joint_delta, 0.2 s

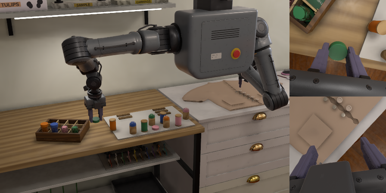R joints -24 12 14 135 62 -90 -28, 307 -470 149, 36 -31 -88, -64 -77 0, 94. L joints 76 99 -105 124 -56 -17 -69, 290 469 121, 15 0 -99, 2 -100 1, 37. Torso joints 487. Camera -1267 833 812, 87 -35 -35, -38 -92 -2

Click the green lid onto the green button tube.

R500499500500500500499500 L506456533393439563531490
